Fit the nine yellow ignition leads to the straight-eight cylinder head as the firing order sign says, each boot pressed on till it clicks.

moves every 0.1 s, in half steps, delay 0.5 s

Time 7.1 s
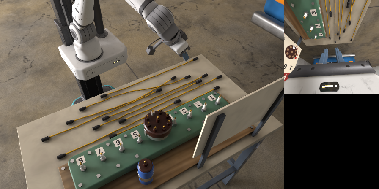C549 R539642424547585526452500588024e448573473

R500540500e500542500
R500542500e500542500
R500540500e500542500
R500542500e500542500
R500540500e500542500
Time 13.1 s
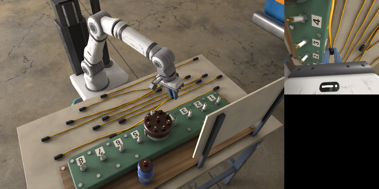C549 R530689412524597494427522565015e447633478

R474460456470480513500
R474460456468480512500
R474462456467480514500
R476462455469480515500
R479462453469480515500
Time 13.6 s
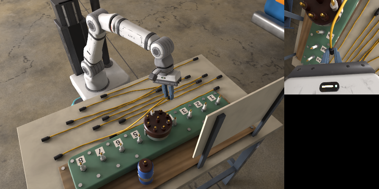C549 R523678401515594470414527542015e445631480

R479462451468480512500
R482466450468480512500
R487472445470480513500
R494476443470480513500
R503486441468480512500
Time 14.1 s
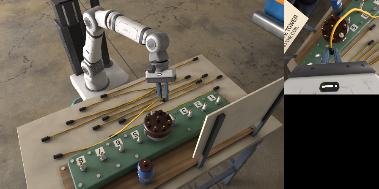C549 R516668389511584447405524518015e441629483

R509496440468480512500
R512506445472482513500
R512512453477484511500
R511520464482488508500
R507526473488492505500
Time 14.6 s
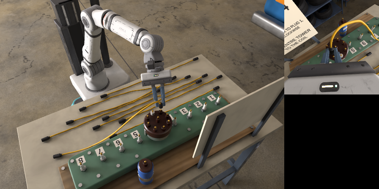C549 R513660374514567428401514494015e439629482

R504520484
hold
hold
R500500502
hold
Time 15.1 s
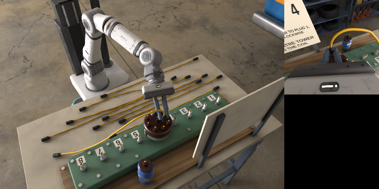C549 R516664362519552417402501478015e441631478

R500500502498500500500
R497500503
R497504503
R498508501
R500512500
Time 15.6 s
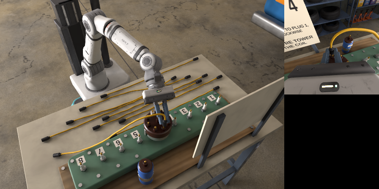C549 R516666360520551417403501477015e442631478

R500516500
R500520500502500500500
R500524498504500501500
R500528498506500501500
R500534498506500501500
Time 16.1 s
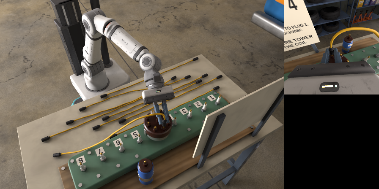C549 R516667361520551416403501477015e441631478

R501540496508500502500
R501544496
hold
R501540496
hold
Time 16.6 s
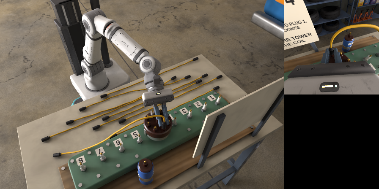C549 R516670361520551416403501477015e441631478

hold
R500526498507500504500
R500514498503500503500
R500504500501500502500
R500496500500502502500
R500494502
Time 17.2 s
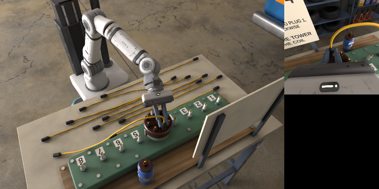C549 R516671361521550416403502477015e442631478

R500494502498500500500
hold
hold
R500496500498500500510
R500498502500500500509
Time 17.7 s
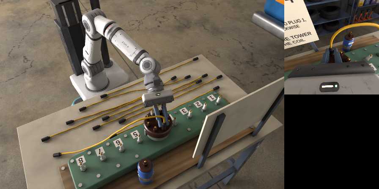C549 R516671361520551416403501477015e441631478

R499498504
R498496508
R494490523
R488480538503498503500
R477474544512492509500
R465480539523488516500
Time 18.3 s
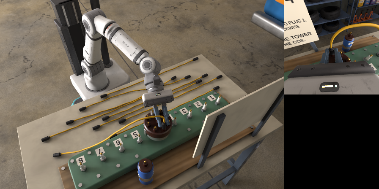C549 R515670361520550416403501477024e441630478

R453488529526484519500
R445494523528482520500
R438500515528482520500
R437500513526482519500
R435502512526480519500
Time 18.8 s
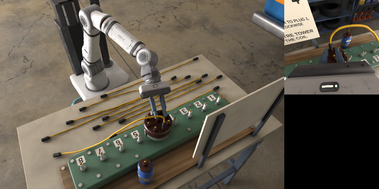C549 R511666370521558422404497472024e436628484

R431504511526480519500
R428506508524480520500
R426508508524478520500
R420508507522476520500
R415510503522476520500
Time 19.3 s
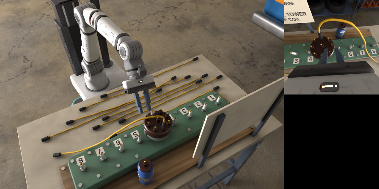C549 R495665375521579442412490454024e430626485

R411512502520474519500
R406516497518472517500
R401518493516472517500
R398522487514472518500
R400528481510470517500
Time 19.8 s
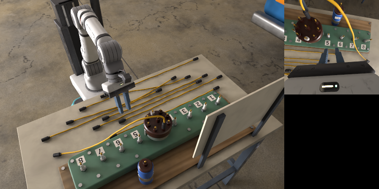C549 R474667377516592464425487435024e427627481

R399532474509470515500
R403536467509470515500
R408540462508470517500
R412542457508470517500
R413544453508470518500
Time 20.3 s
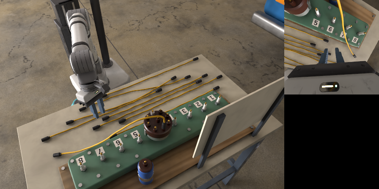C549 R449672374509598480448488416024e422628475

R417548452507472520500
R423552456509472521500
R429556461511474523500
R439558466510476525500
R456556477511478523500
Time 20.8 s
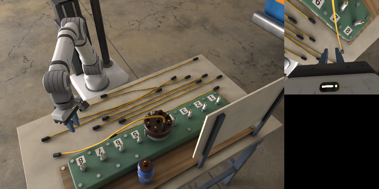C549 R424683364499599489475490404024e418633462

R472556487509482521500
R485552494506488516500
R488542499504494509500
R492526500503496505500
hold
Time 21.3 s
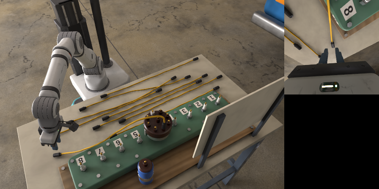C549 R407698354481598497500496400024e416641449

hold
hold
R500512500498500500500
R500524500
R500534500
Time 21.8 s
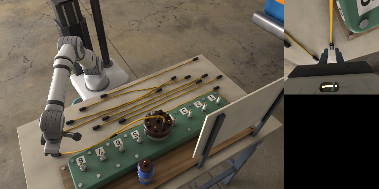C549 R404707353473596499507501400024e417643446

R500534498
R500522500
R500508500
hold
R500502500500500498500
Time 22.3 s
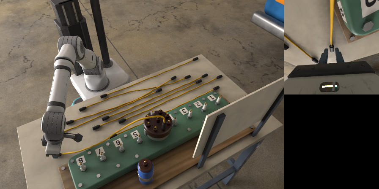C549 R404711353473596498507500400024e417643446

hold
hold
R500500500500500500476
hold
hold
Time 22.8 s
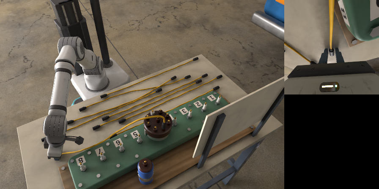C549 R404714353474596498507500400024e416644446

hold
hold
hold
R502480499499502496500
R507458498499504489500
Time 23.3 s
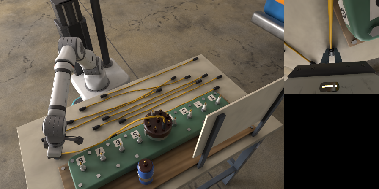C549 R404714353474596498507500400015e416644446

R512446495498506477500
R517448492496506466500
R522452487495508462500
R527456484495510462500
R532460479495510462500
R535462478495508462500
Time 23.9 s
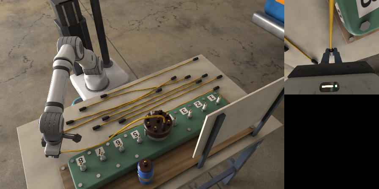C549 R405707352482598498504498400015e415643446

R536464478496508460500
R537466476496508460500
R539464477495510462500
R539466477495510462500
R539466477495508462500
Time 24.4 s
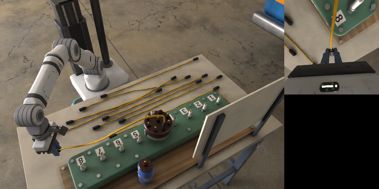C549 R413695348517598493495494400015e410645444

R539466475496508460500
R539468475496508460500
R539470475495510462500
R541468477495510462500
R541472477497508462500
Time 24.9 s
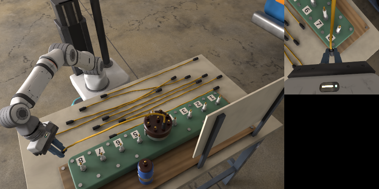C549 R423686342549586487485494401015e406649440

R537480476496508466500
R535488478497508470500
R531500485498504477500
R525518490498502485500
R516516494
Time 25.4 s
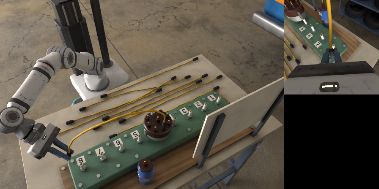C549 R434677335575563480475498403015e404651438

R506504500
hold
hold
R501506502500500498500
R501512504
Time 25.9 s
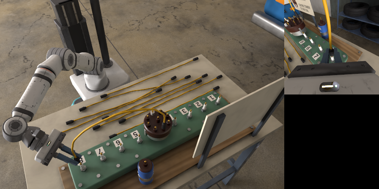C549 R441678331584549475471501404015e405651438

R501514502
R500516502
R502520500500500502500
R502522500501500504500
R502532499502498507500
R502542499504498507500
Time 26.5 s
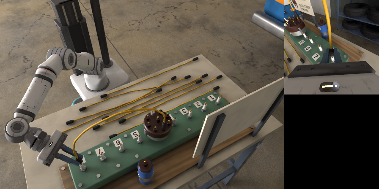C549 R441680332584548475471501404015e405651438

R502548499
R502554499508500508500
R502556499
R504556499512498509500
hold
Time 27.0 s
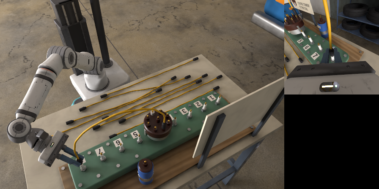C549 R442682332584548474471498404015e405650438

hold
R502536500511498507500
R500518500510498502500
R500502500
R500484502504498499500
R500482500
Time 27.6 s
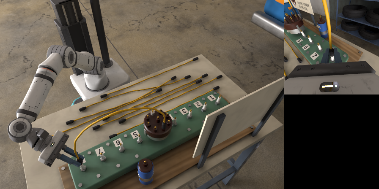C549 R442682332584547472470497405015e405650439

hold
R500488498
R499506498
R500522498501500502500
R502524500501500504500
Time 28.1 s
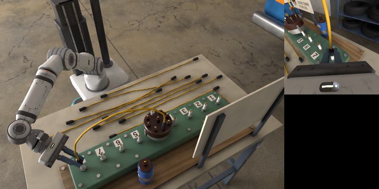C549 R442683331584549476472502404015e405652438

R502532500
R502540499503500505500
R503542497504500507500
R503546497
R503548497
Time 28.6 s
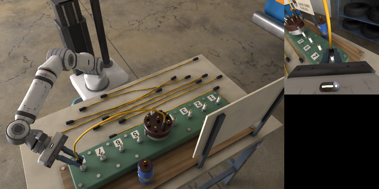C549 R442682331584549475472500404015e405651438

hold
hold
R503526497505500503500
R500514498504500499500
R500504498
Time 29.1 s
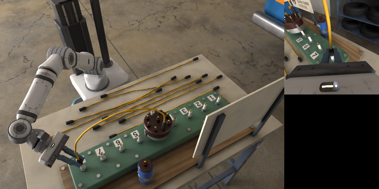C549 R442683331583549474471498404015e405651438

R500496498502500499500
R499494498500500498500
hold
hold
R500496500498500500510
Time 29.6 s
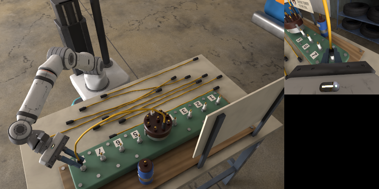C549 R441684331584548475471500404015e405651438

R500498500500500500500
R498498501
R493496504
R475488508500500502500
R461478515499498506500
R463480524498492518500
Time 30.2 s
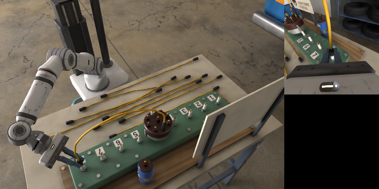C549 R441684331584548476472501404015e405652438

R477488533497486528500
R498498541497484534500
R511504546495484536500
R522512545495484536500
R524514543497484536500
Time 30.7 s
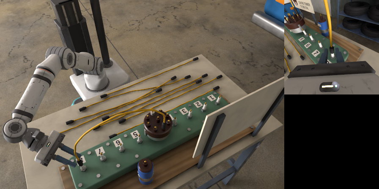C549 R436681334583551476473500404025e403650439

R527516540497484536500
R529514540495484536500
R529516538495484536500
R529516538497484536500
R528516536497484536500
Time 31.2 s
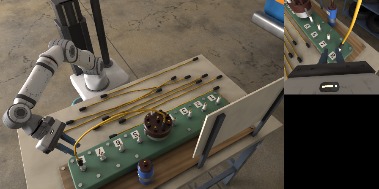C549 R437681345566574485488490401025e409643447

R529518538496484534500
R529518538496484534500
R530518536495484536500
R528520536497484536500
R528520536497484534500
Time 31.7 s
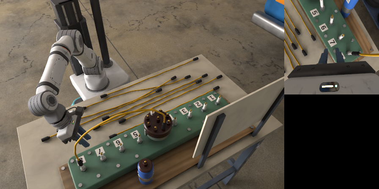C549 R445686355540591490507486401025e418638455

R528522534496484534500
R527524534495484536500
R525528533495484536500
R522532528496484534500
R517534521496486530500
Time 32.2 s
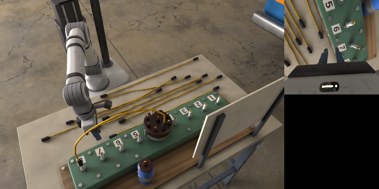C549 R453691365510599490526487404025e426634462

R513536516497488526500
R508538510499492520500
R506536508498494514500
R503522505500496508500
hold
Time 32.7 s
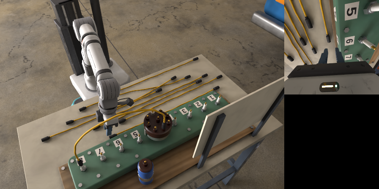C549 R459699373481597485543494410025e433633467

hold
R500510502498502501500
R498524501497504505500
R500534500497502505500
R500536498
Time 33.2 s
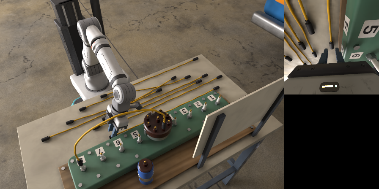C549 R461707376468593482549500413025e436634466

R500522500
hold
hold
R498500500500500500475
hold
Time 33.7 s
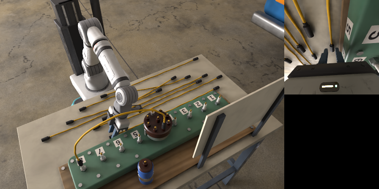C549 R461712376465592481548500412025e438635465

hold
hold
hold
hold
hold
hold
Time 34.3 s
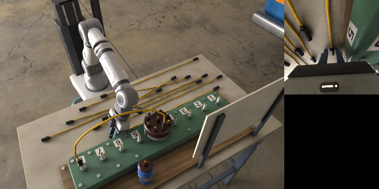C549 R460714376465592481548500412017e438635465

R504478501501502496500
R506454500501504490500
R506436500502508478500
R508434502504512470500
R507430504504514466500
R507432506504514466500
R506430508505514464500
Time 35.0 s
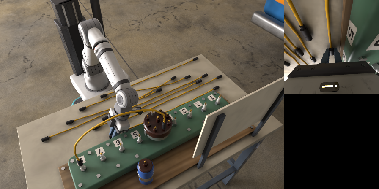C549 R461711376467592481547499412015e437634466

R508430510503514464500
R506432510503514464500
R506432510504514466500
R508432508504514466500
R513432507505514464500
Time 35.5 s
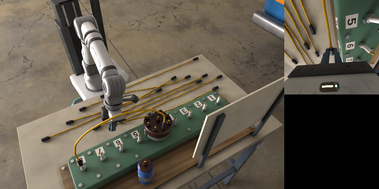C549 R463693376492599486535490407015e430631470

R520434503503512464500
R530440495503512466500
R542448490504514466500
R550456484505514464500
R555470477505514464500
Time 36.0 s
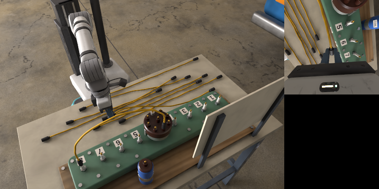C549 R465674379522597489518484403015e425629474

R560480474503514464500
R563490471503514464500
R561496470503514464500
R561502470503514464500
R561504470503514464500
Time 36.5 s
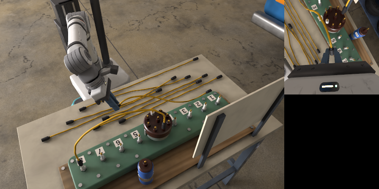C549 R475660377551585488501485401015e424630471

R561504470504514466500
R559506470504512466500
R554508474502512469500
R545510478501510473500
R536520487503508480500
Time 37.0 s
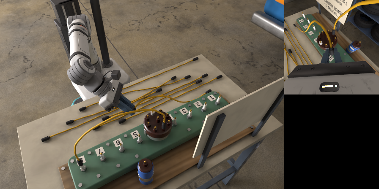C549 R492659369574565482484491402015e425631468

R528528488503506488500
R516518496500502494500
hold
R500498500500500500500
hold
